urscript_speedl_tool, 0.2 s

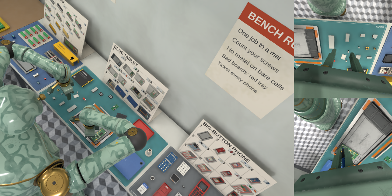R -116 1209 518, 0 100 1, -8 -1 100, 11. L -278 1197 740, 0 100 0, -59 0 81, 43. Base. Camera 1282, 13 84 53, 99 -15 0

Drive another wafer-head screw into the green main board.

speedl(in_tool([0.000, 0.001, -0.011, 0.00, 0.01, -1.00]), a=5) # right
rq_move(255) # right
speedl(in_tool([0.000, 0.000, 0.000, 0.00, 0.00, 0.00]), a=5) # left
rq_move(155) # left
set_base([0.000, 0.000, 0.00])
